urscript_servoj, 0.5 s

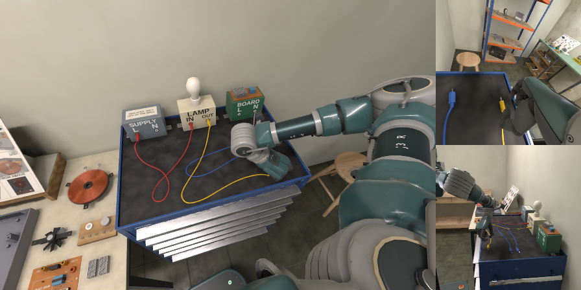R joints 88 65 -119 121 -110 105 21, 347 -350 1007, 17 -20 -97, -70 -71 2, 12, tips 17 28 106, 18 66 108, 6 44 74, -10 40 66, -21 39 59. Torso joints 851. Base. Head -25 52. Camera 122 -36 1566, 56 -26 -79, -42 -91 0
servoj([1.5336, 1.1308, -2.0830, 2.1197, -1.9255, 1.8319, 0.3675])
rq_move(223)
set_thumb([0.017, 0.028, 0.106])
set_index([0.018, 0.066, 0.108])
set_middle([0.006, 0.044, 0.074])
set_ring([-0.010, 0.040, 0.066])
set_little([-0.021, 0.039, 0.059])
set_torso([0.851])
set_base([0.000, 0.000, 0.0000])
set_head([-0.4290, 0.9008])

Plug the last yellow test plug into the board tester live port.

servoj([1.4309, 1.0259, -1.9459, 1.7411, -1.4154, 1.8096, 0.8034])
rq_move(222)
set_torso([0.853])
set_base([0.000, 0.000, 0.0001])
